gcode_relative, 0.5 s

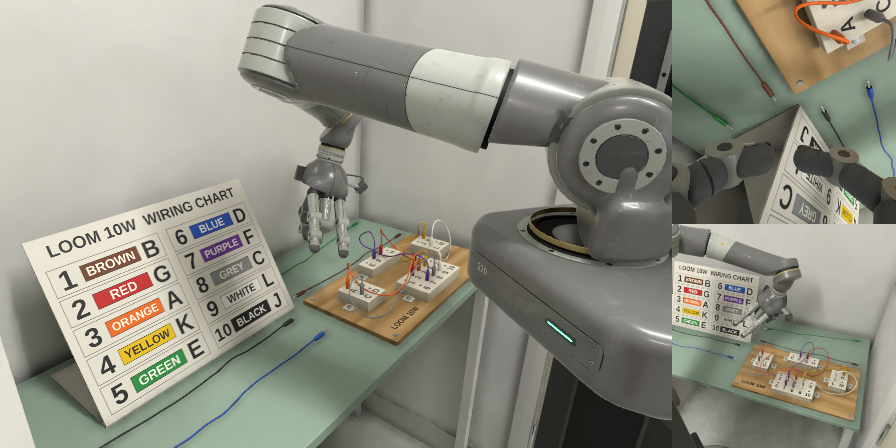R 251 -537 136, 31 17 -94, -6 99 16, 14, tips 0 -19 158, 30 125 156, 0 18 160, -30 125 157. Base. Camera 464 377 562, -27 -88 -38, -96 29 1

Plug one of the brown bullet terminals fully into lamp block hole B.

G91 G1 X19.6 Y2.3 Z-73.4 A1.3 B5.4 C15.2 S13.8
